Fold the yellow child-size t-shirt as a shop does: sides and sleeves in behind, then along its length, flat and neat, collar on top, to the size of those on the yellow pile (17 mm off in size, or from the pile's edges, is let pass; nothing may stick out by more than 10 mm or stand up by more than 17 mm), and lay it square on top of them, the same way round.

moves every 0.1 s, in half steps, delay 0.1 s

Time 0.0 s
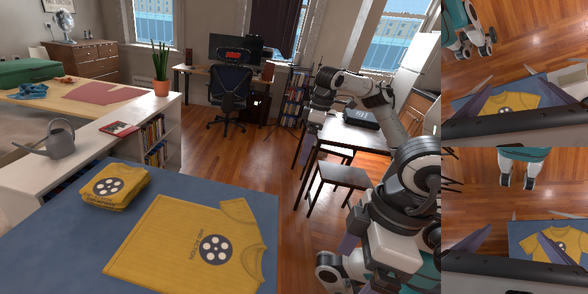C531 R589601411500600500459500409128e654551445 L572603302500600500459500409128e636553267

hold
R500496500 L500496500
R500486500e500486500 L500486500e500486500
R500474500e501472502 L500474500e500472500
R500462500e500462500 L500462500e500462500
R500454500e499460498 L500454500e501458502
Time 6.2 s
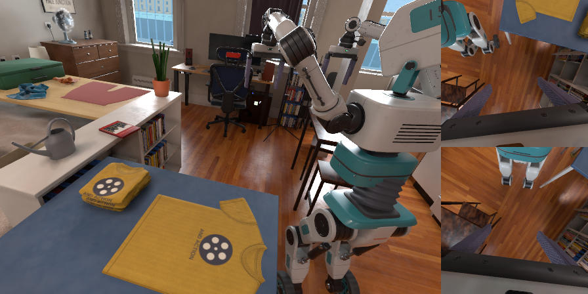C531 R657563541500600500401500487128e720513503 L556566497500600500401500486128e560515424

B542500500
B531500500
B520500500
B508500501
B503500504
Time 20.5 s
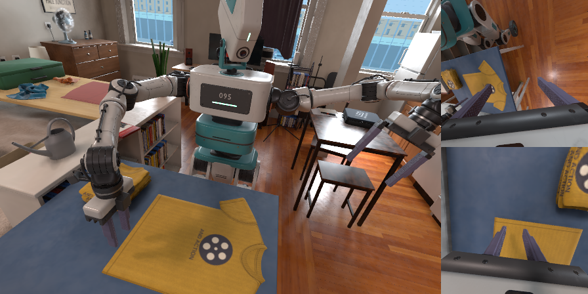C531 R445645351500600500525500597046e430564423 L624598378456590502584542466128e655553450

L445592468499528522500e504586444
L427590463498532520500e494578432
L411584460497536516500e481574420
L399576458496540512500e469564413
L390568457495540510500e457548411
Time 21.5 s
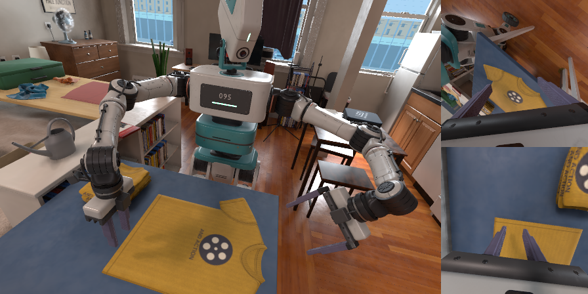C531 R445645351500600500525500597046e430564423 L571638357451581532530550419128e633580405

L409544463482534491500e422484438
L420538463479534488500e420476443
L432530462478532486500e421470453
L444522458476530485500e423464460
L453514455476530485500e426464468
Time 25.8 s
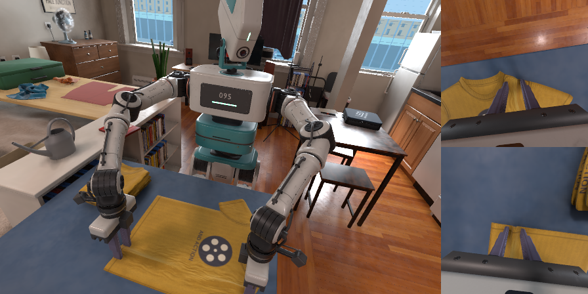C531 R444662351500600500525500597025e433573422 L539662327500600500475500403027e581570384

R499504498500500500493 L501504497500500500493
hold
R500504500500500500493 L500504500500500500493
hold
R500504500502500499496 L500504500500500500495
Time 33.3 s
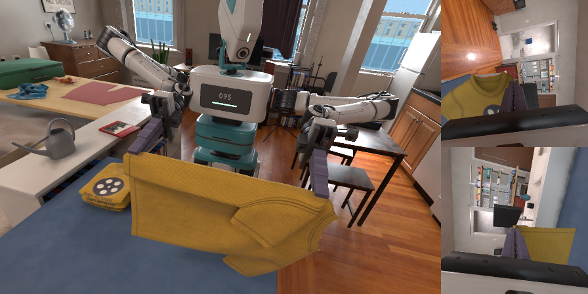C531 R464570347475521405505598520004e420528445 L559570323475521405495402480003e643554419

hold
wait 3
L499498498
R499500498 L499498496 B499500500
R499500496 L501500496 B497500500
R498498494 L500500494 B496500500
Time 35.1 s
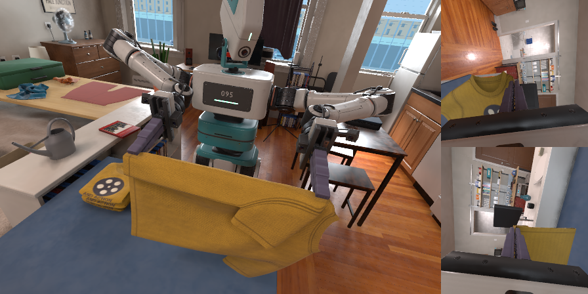C531 R464570347475521405505598520004e423530452 L559570323475521405495402479003e641551423

R494500475e504502494 L494500475 B487500500
R494500475 L494500475 B486500500
R493498473 L493498473498500501500 B486500499
R492500471 L493498473 B486500499
R492500471 L492500471 B485500500
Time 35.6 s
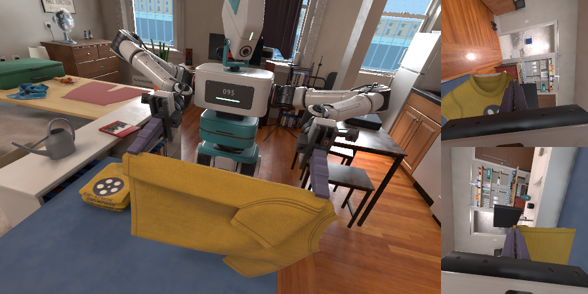C531 R463570347475521405505598520004e426531457 L558570322475521405495402480003e639549426

R492500471 L492500469 B484500500
R492500469 L494500468 B484500500
R492498469 L492500469 B484500500
R491500467 L492500469e478488484 B484500500
R492500469 L494498468e476486485 B483500500
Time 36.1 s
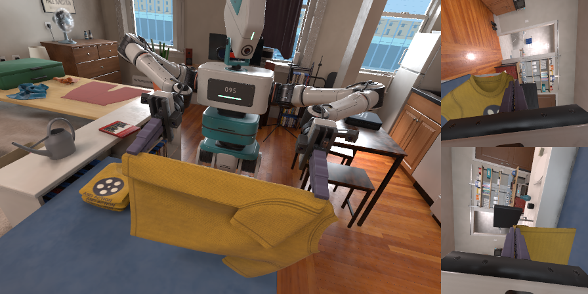C531 R463570347475521405505598520004e430534462 L558571322475521405495402480003e635548430

R492500469 L493498466e478494484 B483500500
R491500467 L491500467e477500482 B483500500
R490500465 L491500467e477500482 B483500500
R491500467 L491500467 B483500500
R492498469 L494498468 B483500500
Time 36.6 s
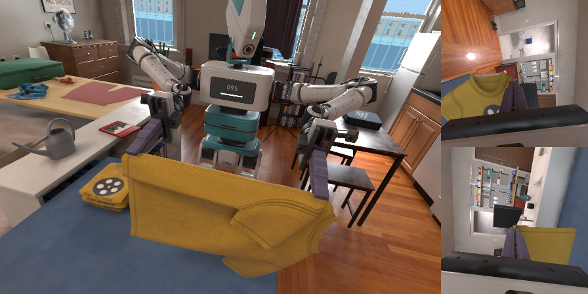C531 R463570347475521405505598520004e436537468 L558570322475521405495402480003e631547435

R492500469 L492500469 B484500500
R492500469e515506489 L492500469 B484500500
R491498467e517504488 L492500469 B484500500
R492498469 L494500468 B484500500
R492500471 L494498470 B484500499
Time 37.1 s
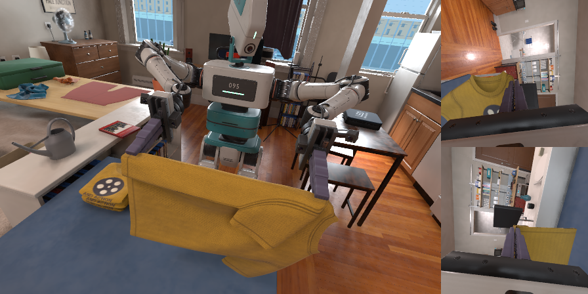C531 R463570347475521405505598520004e442539473 L558570322475521405495402480003e627547439

R492500471 L492498471 B485500499
R493498473 L491500473 B486500500
R493500473 L493500473 B486500500
R494500475 L495500472 B487500500
R494500477 L494498477 B487500500
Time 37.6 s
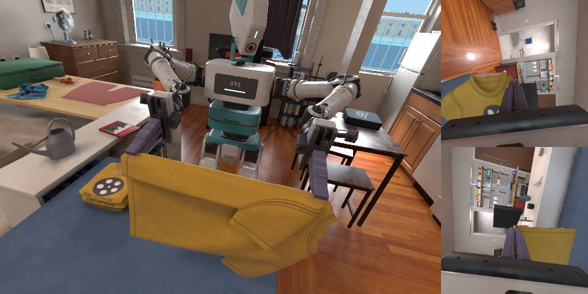C531 R463570347475521405505598520004e448543477 L558570322475521405495402480003e622547443

R492500477 L494500477 B488500500
R495498479 L495500479 B489500500
R496500480 L496500480 B490500500
R496500480 L494500481 B490500500
R494498483 L496500482 B491500500
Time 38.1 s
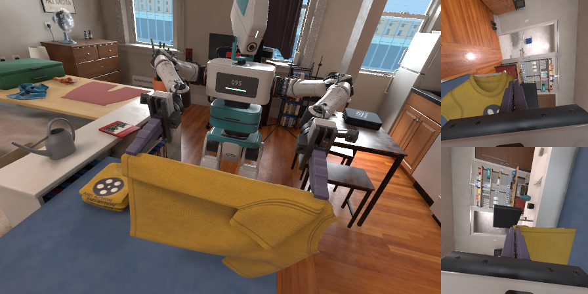C531 R463570346475521405505598520004e454546480 L558570322475521405495402480003e618548447

R496500487 L497500486 B492500500
R497502486 L497500486 B493500500
R498500488 L498498488 B494500500
R497498491 L497498491 B495500500
R496498493 L497498492 B496500500
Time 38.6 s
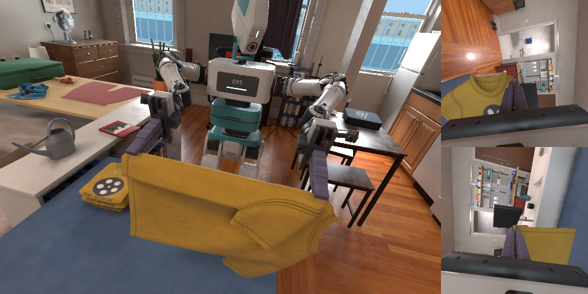C531 R463570347475521405505598520004e457548482 L558570322475521405495402480003e615548449

R498500494 L498500494 B497500500
L499500496
R501500497
R499500498
hold
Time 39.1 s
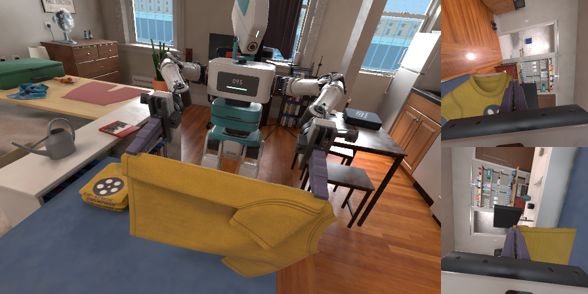C531 R463570346475521405505598520004e459549482 L558570322475521405495402480003e614549449

hold
R500500500 L500500500
hold
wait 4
R499502496 L501502496
R499508492 L499508492
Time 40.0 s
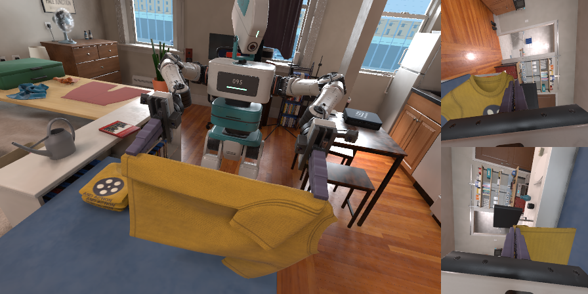C531 R463571346475521405505598520004e459550482 L558570322475521405495402480003e613549449

R500516487 L498516488
R499522484 L499522485
R499528485 L502526487
R501528491 L501530491500498500500
R502526499500498500500 L501526497
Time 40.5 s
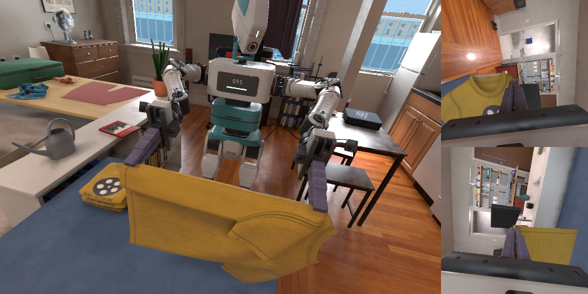C531 R463577343475521405505598520004e463556479 L558577318475521405495402480003e611554448

R503522509 L503522508
R504520524 L508520525500500500500
R509518539 L511518539
R513516551502500499500e458470520 L512514549500500500500
R512516555 L512516555502500499500
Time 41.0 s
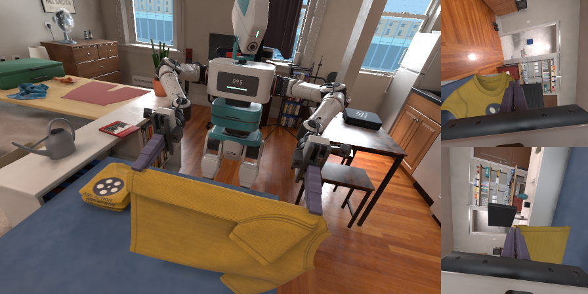C531 R465583351476521405505598520004e454552483 L560583326476521405495402479003e621557449

R511518553 L513518552
R511522547504500499500 L511522547502500499500
R510524543 L511526545504500499500e535498518
R510528543504500499500 L510526543
R510530543 L510528543504500499500
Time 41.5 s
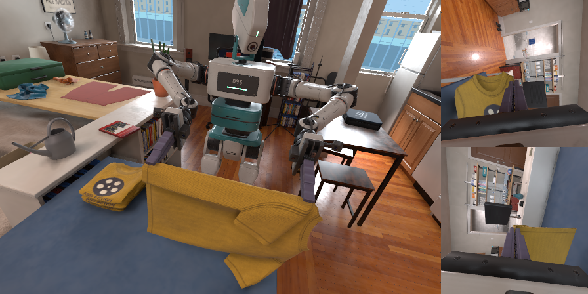C531 R468589364476524406506597523004e445549487 L563589340476524406494403477003e632557454

R511532540504500501500 L511534540
R510534541e490494508 L511534540504500499500
R510536541504502499500e488498508 L510536541504500501500
R510536541504502499500e485506507 L510536541504500501500
R510540541504500499500e489508504 L510538541504500499500
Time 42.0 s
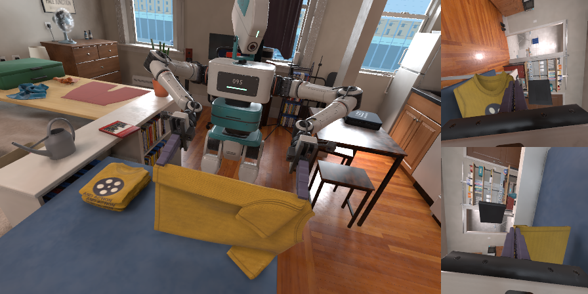C531 R471598376476527407507596526004e441550490 L566598351476527407494404473003e640561458

R509540539504500499500 L511540540504500499500
R508538537504500499500 L510538537
R508532531 L508532529502500499500
R506524523502500499500 L506526523
R503518514 L503516516502500499500
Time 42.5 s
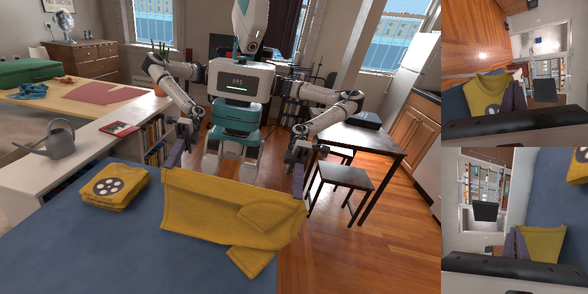C531 R474607385477530407508595529004e439552490 L569608360476530408493405471003e645565461

R503510508 L503510509
R501504504
L500502500
hold
R500500500
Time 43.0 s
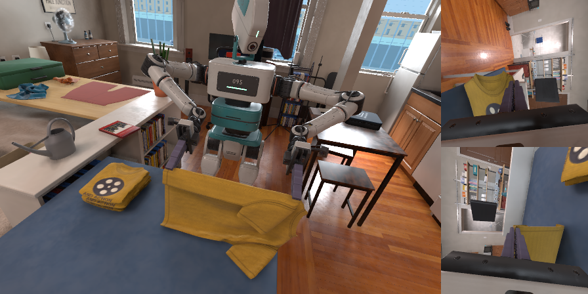C531 R474609386477530408508595529004e439553490 L569609362476531408493405470003e646565462

hold
hold
hold
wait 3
L501500502
R500504506502500499500 L502504506502500499500
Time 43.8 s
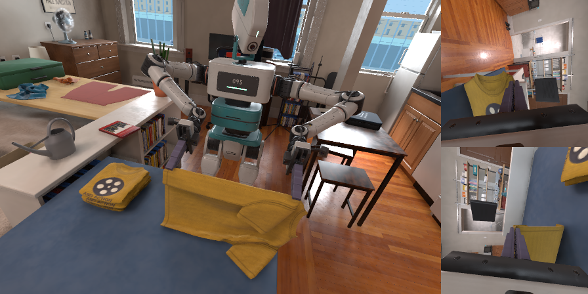C531 R474609386477530408508595529004e439553490 L569609362476531408493405470003e646565462

R502510512 L504510511
R506518523504500501500 L506518523502500499500
R509528533506500500500 L509528533504500499500
R510534543506502498500e498504501 L512536542506500498500e515502514
R512540549506502498500e496504501 L512540549508500497500
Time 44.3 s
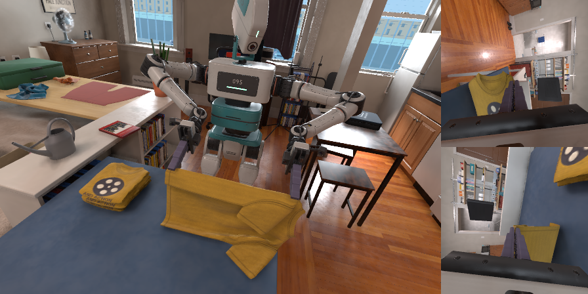C531 R476614392477534409508594533004e438554491 L571614368477533409492406468003e649566464

R513542551508500499500e497512499 L513540551508500497500
R511544551508500499500e496514499 L513544551508500499500
R513544551508500497500e497514499 L513544551508500499500
R512544549508500497500e497514499 L512544549508500497500
R510544549508500497500 L512542549508500497500
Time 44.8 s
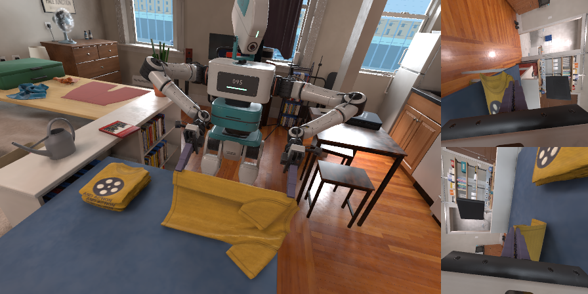C531 R479625406478540411510592539004e437558491 L574626382477540411490409461003e654569469

R510544549508502497500 L512544549508500497500
R512542549508502499500 L512544549508500497500
R514544548508500499500 L512542549508500497500
R512544549508500497500 L512544549508500499500
R512544549508500497500 L512544549508500499500
